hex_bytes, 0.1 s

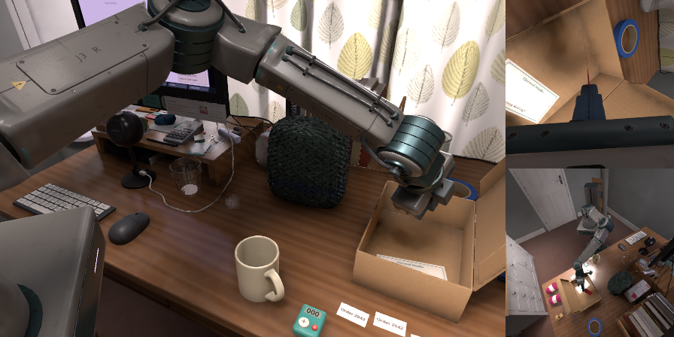R 320 392 498, 49 77 40, 61 -63 48, 0. Camera 524, -2 52 86, 100 4 0

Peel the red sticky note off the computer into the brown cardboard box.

800800800800800800FFE
